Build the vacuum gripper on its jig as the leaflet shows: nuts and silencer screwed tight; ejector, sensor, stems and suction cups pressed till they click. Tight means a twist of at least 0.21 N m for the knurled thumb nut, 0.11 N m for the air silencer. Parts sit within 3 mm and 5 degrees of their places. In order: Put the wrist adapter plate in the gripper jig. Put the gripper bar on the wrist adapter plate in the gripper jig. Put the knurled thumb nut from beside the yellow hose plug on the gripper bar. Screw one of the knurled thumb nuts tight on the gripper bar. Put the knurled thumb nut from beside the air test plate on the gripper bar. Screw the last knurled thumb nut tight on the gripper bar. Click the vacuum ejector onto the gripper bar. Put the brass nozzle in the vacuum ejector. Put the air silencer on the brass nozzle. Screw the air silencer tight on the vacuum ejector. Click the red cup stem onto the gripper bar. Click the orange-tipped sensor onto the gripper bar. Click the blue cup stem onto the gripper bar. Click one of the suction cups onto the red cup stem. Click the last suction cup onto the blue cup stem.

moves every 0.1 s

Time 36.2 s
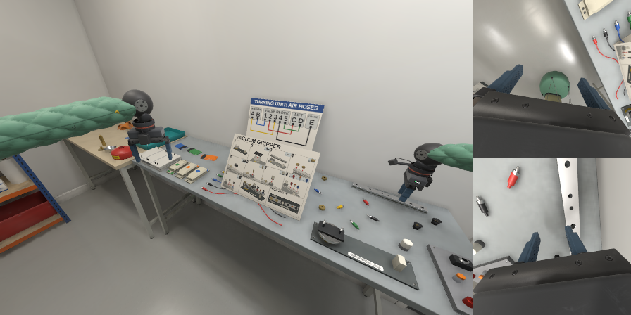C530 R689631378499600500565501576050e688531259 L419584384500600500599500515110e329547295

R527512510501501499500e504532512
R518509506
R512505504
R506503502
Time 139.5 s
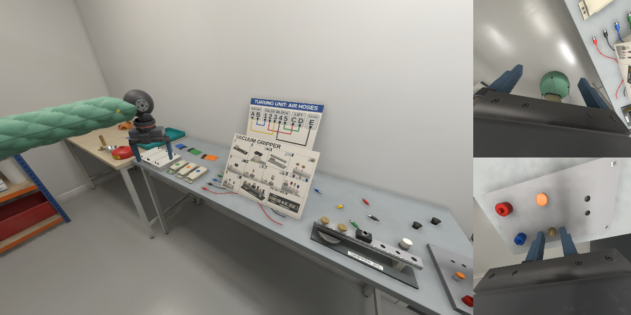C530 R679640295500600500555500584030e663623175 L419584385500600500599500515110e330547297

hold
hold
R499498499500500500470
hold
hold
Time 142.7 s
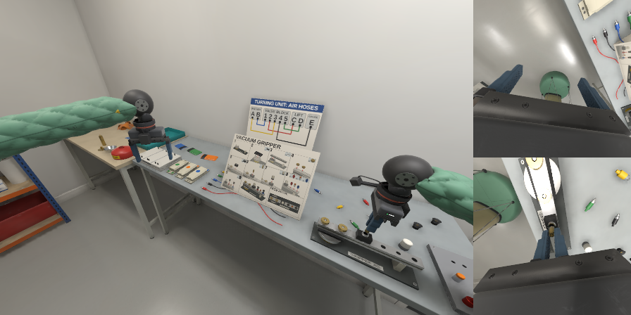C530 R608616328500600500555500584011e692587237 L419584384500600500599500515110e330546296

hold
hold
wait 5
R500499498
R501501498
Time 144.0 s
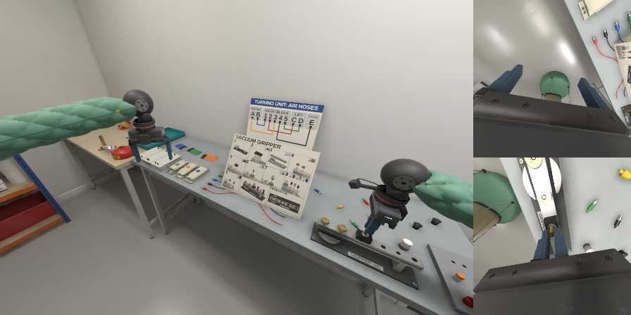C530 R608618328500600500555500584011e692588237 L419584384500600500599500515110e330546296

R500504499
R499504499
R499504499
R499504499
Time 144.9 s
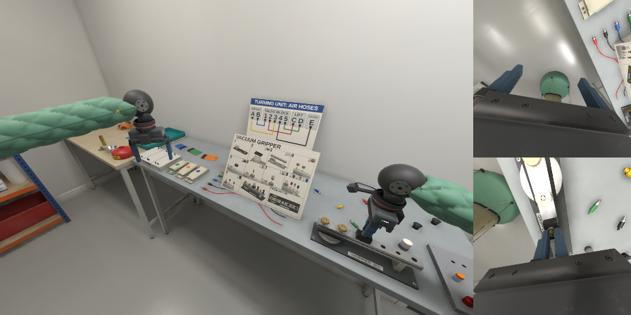C530 R608622328500600500555500584011e692589236 L419584384500600500599500515110e330547296

hold
hold
R499498498
hold
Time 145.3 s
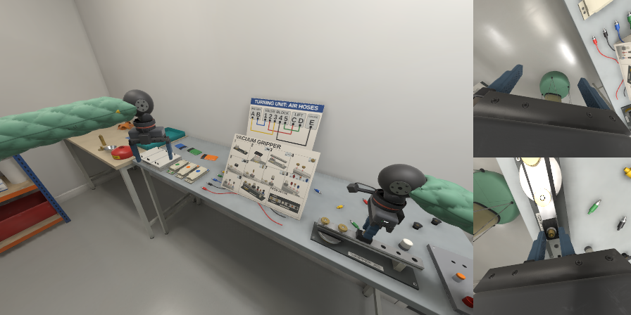C530 R608622328500600500555500584026e691589235 L419584384500600500599500515110e330546296

hold
hold
hold
R500493499
R501487499500500500519
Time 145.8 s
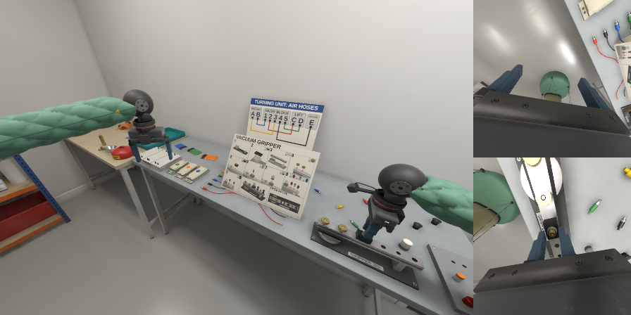C530 R608622327500600500555500584026e692589236 L419584384500600500599500515110e330546296

R505484499500499500500
R511487499500497500500
R521492500500489500500e499505491
R531498501500480500500e498509483
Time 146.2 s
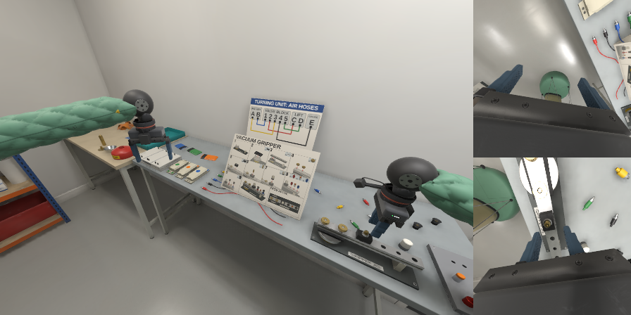C530 R613617328500600500549500587045e691591233 L419584384500600500599500515110e330546296

R539504501500473500500e496514478
R543509501501468500500e495514474
R547513501501464499500
R549516501500462499500
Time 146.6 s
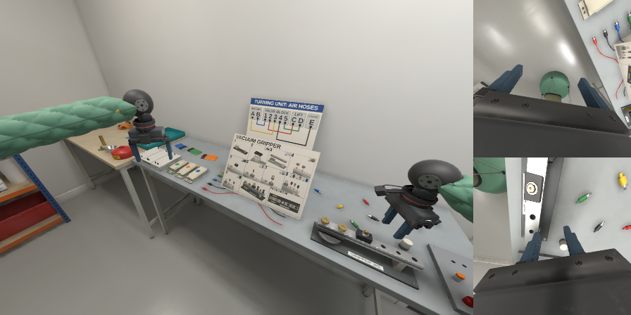C530 R630620329499600500507500600045e688598221 L419584384500600500599500515110e330546296

R546518501500465499500
R540519501501470499500
R531517501501478499500
R522513500500485499500e500497495
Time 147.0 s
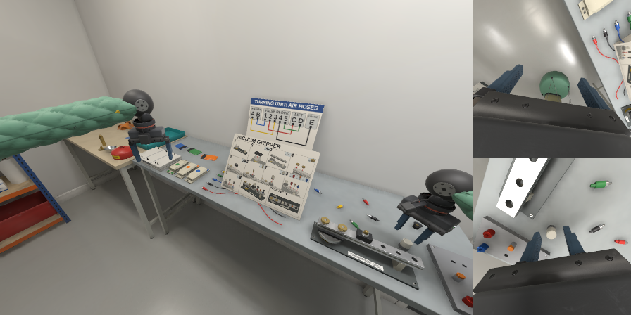C530 R647628329499600500465500594045e686602212 L419584384500600500599500515110e330547296

R514509500500490499500e502493498
R510506500500493500500e502495499
R506503500501496500500
R503502499
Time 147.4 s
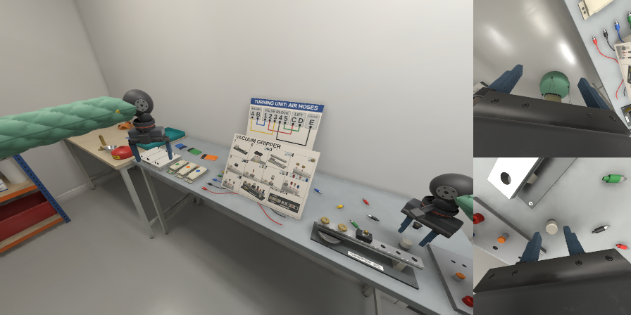C530 R652632330499600500455500589045e686601210 L419584384500600500599500515110e330546296

hold
hold
hold
R500504499
R500511499
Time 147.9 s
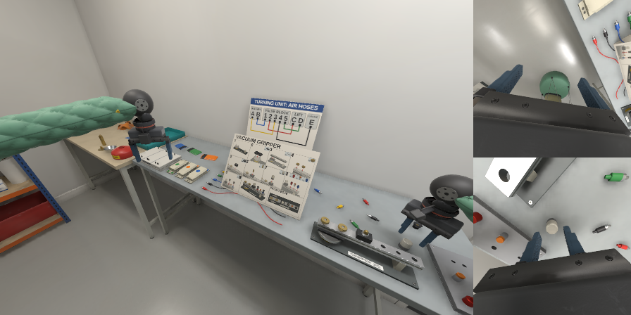C530 R652632330500600501455499589045e685602209 L419584384500600500599500515110e330546296

R500517498
R500519498
R500516499
R499511499
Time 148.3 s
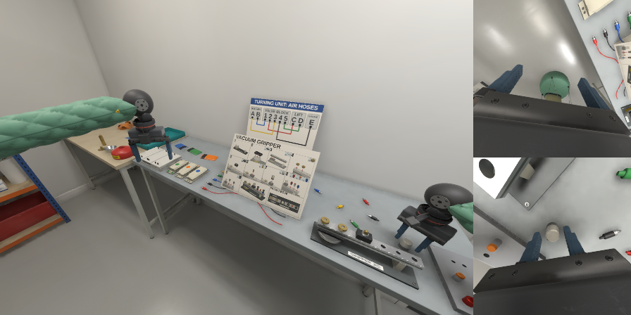C530 R653640329500600500455500589045e685603208 L419584384500600500599500515110e330546296

R499504499
hold
hold
R499498499500500500460
R500499499500500500460
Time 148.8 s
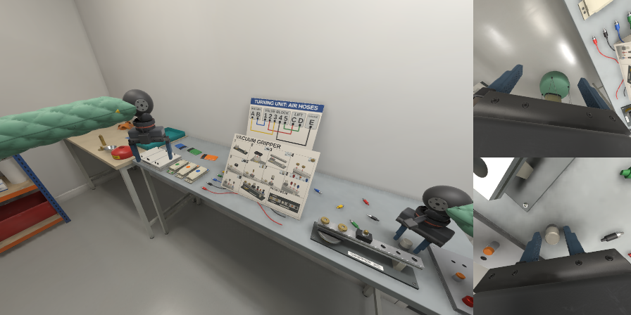C530 R653642330500600500455499589045e685603208 L419584384500600500599500515110e330546296

R500499499500500500460
R499498499500500500466
hold
R499498499
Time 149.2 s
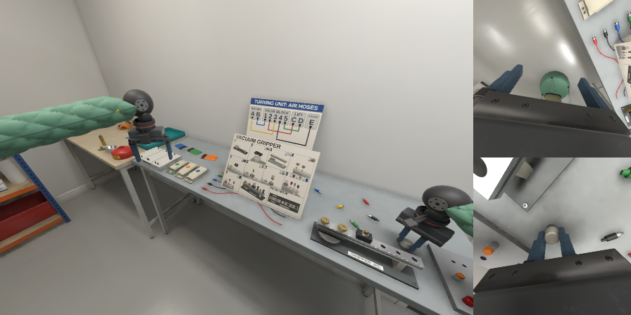C530 R653642330500600500455500589026e685603208 L419584384500600500599500515110e330546296

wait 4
R499492499
R497486498500499499500
R490478498500495499500
R481473498500489500500
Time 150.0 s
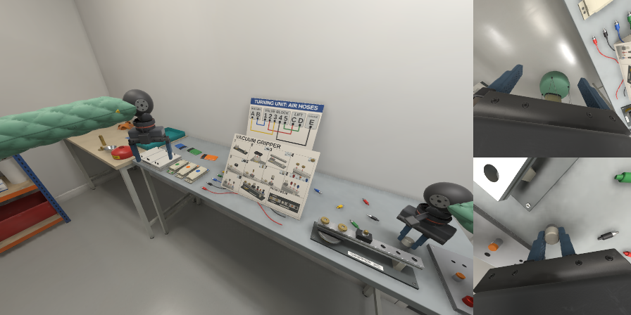C530 R651638329500600500452500588026e685602209 L419584384500600500599500515110e330546296

R472470498500481500500
R465470498500474500500e509482522
R458468498500468500500
R454468497499466501500
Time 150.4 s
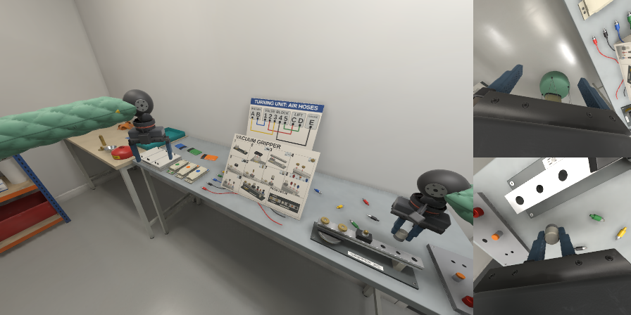C530 R640628329501600500430500571026e688597216 L419584384500600500599500515110e330546296

R452469497500465501500
R452472497500465501500
R456479497500469500500
R461486497500476500500e506474535
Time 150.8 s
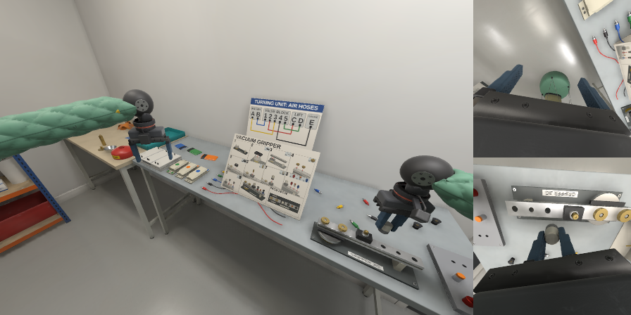C530 R619615328500600500403500524026e691590229 L419584384500600500599500515110e330546296

R470494497500483501500
R479498497500488501500
R485499498500492501500
R489499499500495500500
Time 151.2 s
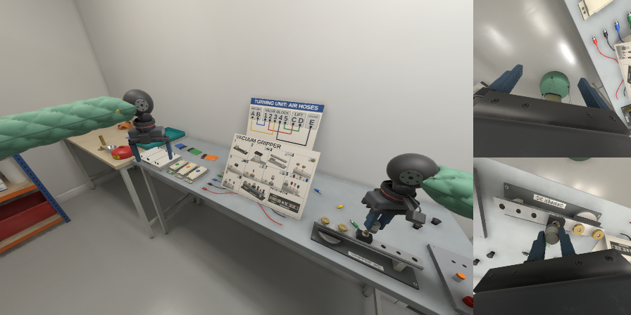C530 R609614328500600500400500505026e692585236 L419584384500600500599500515110e330546296

R494500499
R497501499
hold
hold
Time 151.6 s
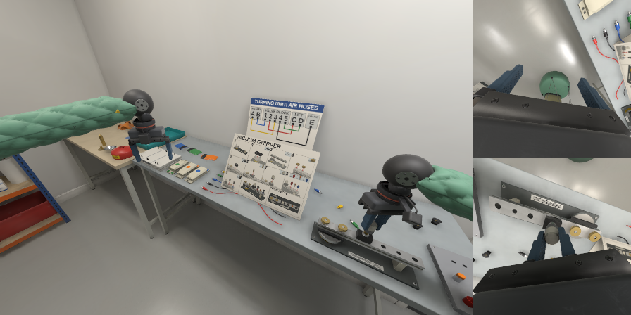C530 R608615328500600500400500503026e692584237 L419584384500600500599500515110e330546296

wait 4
R499499499
R499499500
R499501500
R499502500
R500503499
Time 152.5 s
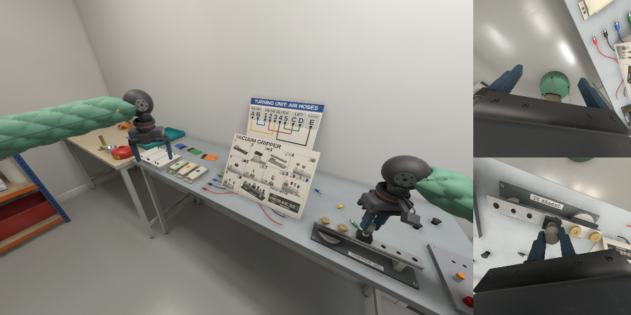C530 R608616328500600500400500503026e692583237 L419584384500600500599500515110e330546296

R500503499
R499504499e499502506
R499503499e500505504
R500503499e499504504
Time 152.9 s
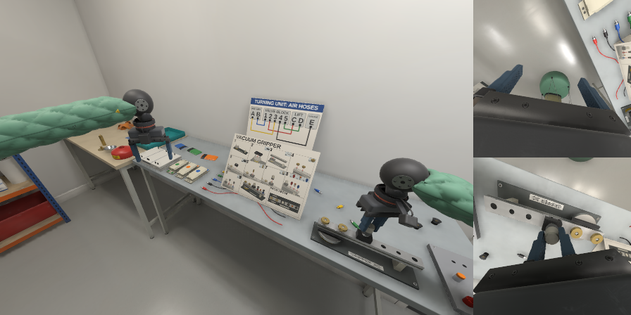C530 R608618328500600500400500503026e692586237 L419584384500600500599500515110e330546296

R500503498
R499503498
hold
hold
hold
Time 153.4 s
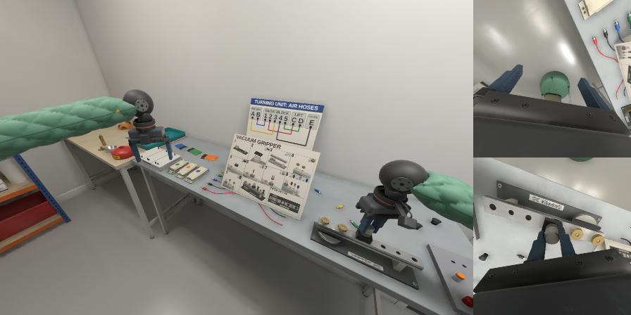C530 R608619328500600500400500503026e692587237 L419584384500600500599500515110e330547296

R500500499500522500500
R500500499500545500500
R500500499500555500500e502496503
R500500499500557500500
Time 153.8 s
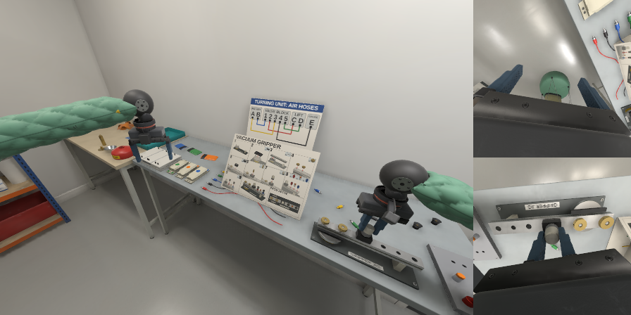C530 R608619328500600500413500549026e692588237 L419584384500600500599500515110e330546296

R500500498500558500500
R500500498500557500500
R500500498500557500500e501496503
R499500498500558500500
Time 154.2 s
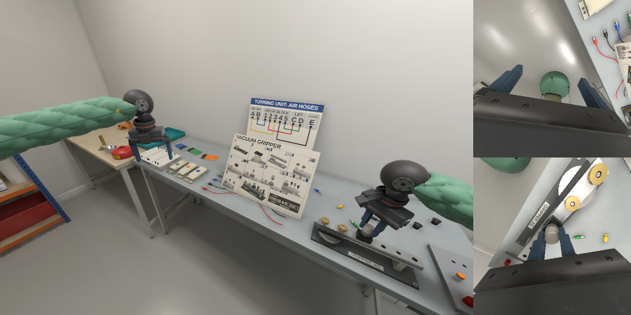C530 R608619328500600500477500597026e692589236 L419584384500600500599500515110e330546296

R499500498500556500500
R499500498500556500500
R499500498500558500500e500496506
R499500498500558500500
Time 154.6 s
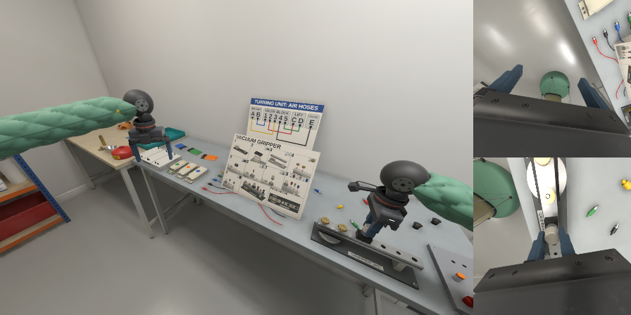C530 R608619328500600500553500585026e691589236 L419584384500600500599500515110e330546296

R499500498500558500500
R498500498500558500500e501496505
R498500499500556500500
R498500499500557500500
